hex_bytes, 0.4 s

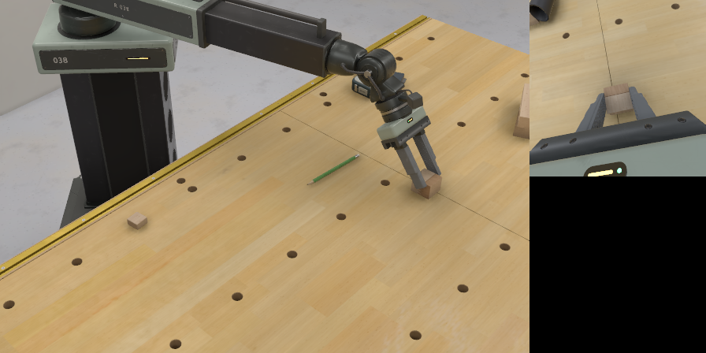R 330 1022 1256, 43 80 -42, -69 0 -72, 43. Camera 1058, -1 63 78, 100 1 0

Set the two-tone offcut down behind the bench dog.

85E7FA73A7FD948801B23
